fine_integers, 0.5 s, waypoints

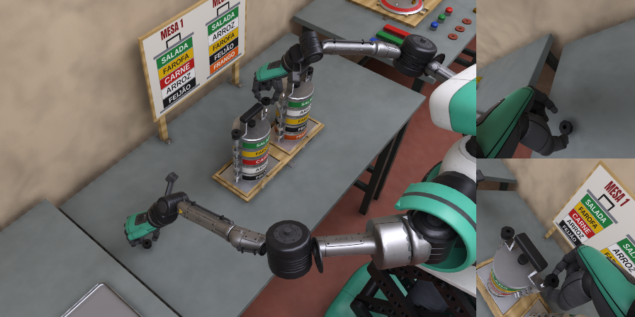R 620 37 268, 0 1 -100, 93 38 0, 10, tips 15 29 124, 15 64 125, 7 45 63, -11 42 56, -22 42 51. L 675 511 45, 0 -1 -100, -79 -61 0, 26, tips 15 -18 125, 15 -75 125, 6 -44 74, -10 -40 66, -21 -39 60. Base. Camera 36 869 1201, 41 -50 -76, -77 -64 0
62037,3729,26825,-17472,-25992,-87,1043,1519,2910,12397,1506,6444,12488,663,4462,6310,-1051,4232,5596,-2219,4209,5077,67467,51069,4538,28152,-13837,94,2601,1474,-1846,12480,1502,-7533,12549,645,-4360,7416,-968,-4010,6583,-2139,-3866,5959,0,0,0

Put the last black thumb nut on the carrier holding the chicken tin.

61830,3753,25458,-17473,-25977,-65,0,1633,4498,11954,1742,4859,11996,662,4465,6304,-1073,4254,5583,-2178,4209,5062,67257,51069,3182,28588,-12912,69,2632,1459,-1856,12480,1502,-7526,12547,644,-4365,7431,-970,-4014,6581,-2120,-3862,5968,1,5,-1
